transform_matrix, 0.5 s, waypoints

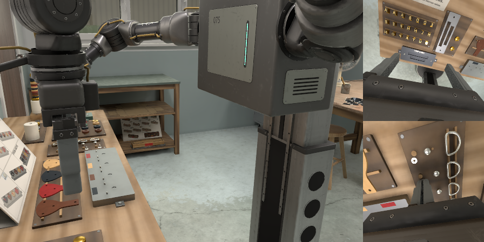R 498 -503 17, 0 0 -100, -4 -100 0, 3. L 535 249 272, 0 0 -100, 0 -100 0, 110. Base. Camera 539 655 450, -38 -88 -29, -92 39 1
right matrix: 0.999 -0.041 0.002 0.498 -0.041 -0.999 -0.003 -0.503 0.003 0.003 -1.000 0.017; gripper: 0.003
left matrix: 1.000 0.000 -0.001 0.535 0.000 -1.000 0.000 0.249 -0.001 0.000 -1.000 0.272; gripper: 0.110
base: 0.000 0.000 0.000

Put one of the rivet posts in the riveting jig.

right matrix: 0.999 -0.041 0.002 0.493 -0.041 -0.999 -0.003 -0.481 0.002 0.002 -1.000 0.040; gripper: 0.000
left matrix: 1.000 0.000 0.000 0.535 0.000 -1.000 0.000 0.249 0.000 0.000 -1.000 0.272
